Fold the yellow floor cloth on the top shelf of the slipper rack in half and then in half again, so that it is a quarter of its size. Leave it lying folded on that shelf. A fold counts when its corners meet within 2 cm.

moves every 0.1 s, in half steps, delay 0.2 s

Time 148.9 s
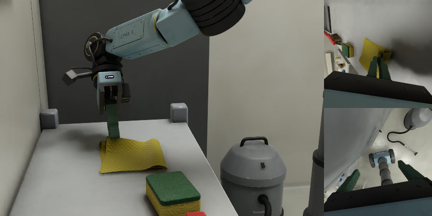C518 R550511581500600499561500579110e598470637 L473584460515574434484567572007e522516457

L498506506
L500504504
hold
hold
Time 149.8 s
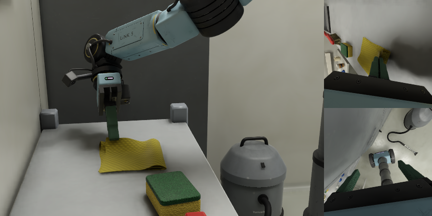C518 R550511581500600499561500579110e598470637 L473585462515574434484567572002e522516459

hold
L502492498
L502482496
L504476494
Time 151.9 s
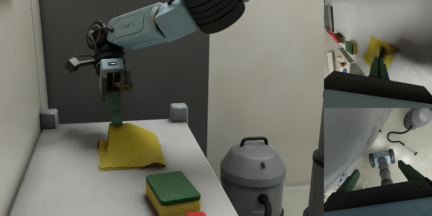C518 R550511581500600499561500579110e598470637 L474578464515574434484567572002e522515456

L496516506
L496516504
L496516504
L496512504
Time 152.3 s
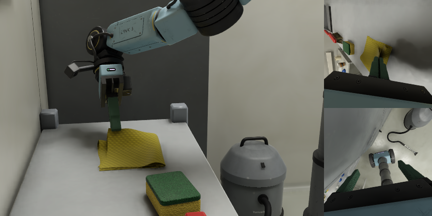C518 R550511581500600499561500579110e598470637 L473582465515574434484567572002e522516459

L498508502
L498504502
hold
hold
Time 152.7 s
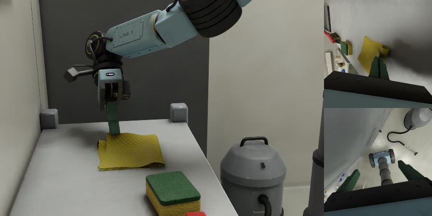C518 R550511581500600499561500579110e598470637 L473584466515574434484567572002e522517461

hold
L502498498500500500510
L502494494500500500518
L502494492
L502494492500500500506e496490488
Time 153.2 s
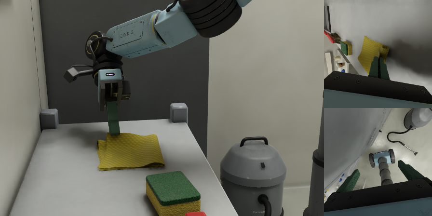C518 R550511581500600499561500579110e598470637 L473583465515574434484567572017e522517460

L500494496
L500494498500500500503
L500492504
L498488508500500500505
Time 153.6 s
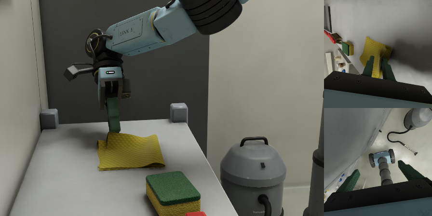C518 R550511581500600499561500579110e598470637 L473582464514574434484567572026e521515459

L498484510
L500482510500500500505
L498480508
L498480508
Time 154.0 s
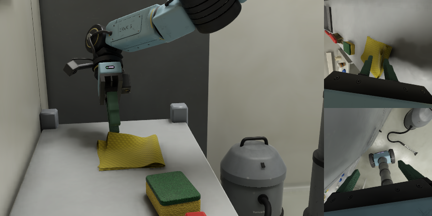C518 R550511581500600499561500579110e598470637 L473579466514574434484567572036e521514458

L498488506
L500496502
hold
hold
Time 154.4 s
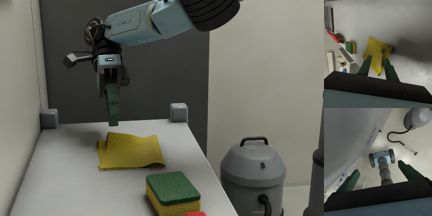C518 R550511581500600499561500579110e598470637 L472576468514574434484567572036e520514458

L502480496508500502518
L506458492518500505539
L511446486524500505500
L515442483530498505540e515444418
L517444479532498505500e517428415
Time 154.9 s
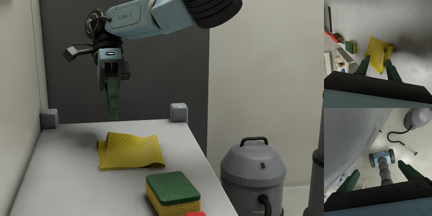C518 R550511581500600499561500579110e598470637 L473570466512580441483560578059e522509448

L517448477532500507523
L519452477532500507500
L519456477530500505505
L517464481526500503500
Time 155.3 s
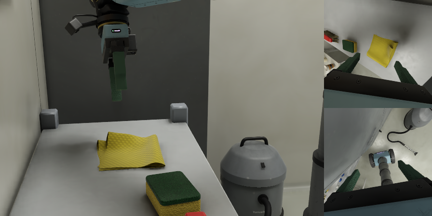C518 R550511581500600499561500579110e598470637 L477558462508592461480539590103e527490430

L515472487524500503500e492324498
L512478488520498503500
L511480484516496503500
L509490486512498502500
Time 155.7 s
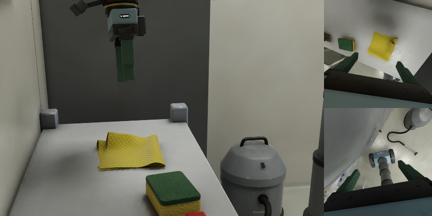C518 R550511581500600499561500579110e598470637 L481551458504598479480521596109e527456427

L504496492
hold
L498500500
hold
